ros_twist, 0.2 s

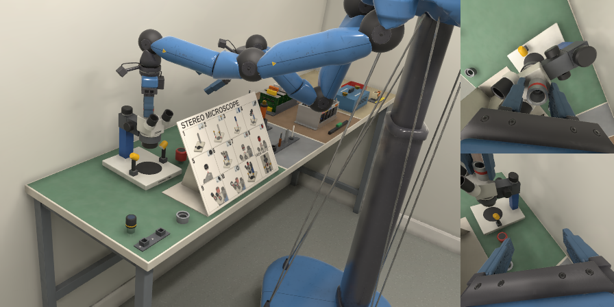R 578 -125 279, 75 14 -64, 47 -80 38, 94. L 720 107 233, 0 0 -100, 28 -96 0, 46. Base. Camera 362 1542 857, 5 -89 -46, -99 -11 11

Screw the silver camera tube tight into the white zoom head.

right_twist: {linear: {x: 0.000, y: 0.000, z: 0.000}, angular: {x: 0.00, y: 0.00, z: 0.00}}
right_gripper: {position: 0.094}
left_twist: {linear: {x: 0.003, y: -0.001, z: 0.000}, angular: {x: 0.00, y: 0.00, z: 0.00}}
left_gripper: {position: 0.047}
cmd_vel: {linear: {x: 0.000, y: 0.000}, angular: {z: 0.00}}
